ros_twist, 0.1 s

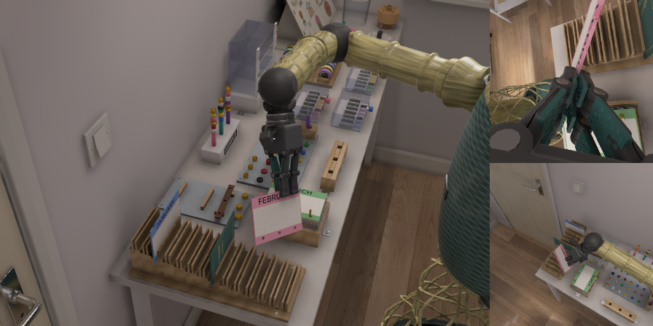R 552 83 210, -22 48 -85, 77 -45 -45, 2. Base. Camera 425 1061 1091, 17 -75 -64, -97 -23 1

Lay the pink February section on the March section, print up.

twist: {linear: {x: -0.031, y: -0.085, z: -0.030}, angular: {x: 0.44, y: 0.38, z: -0.47}}
gripper: {position: 0.000}
cmd_vel: {linear: {x: 0.000, y: 0.000}, angular: {z: 0.00}}
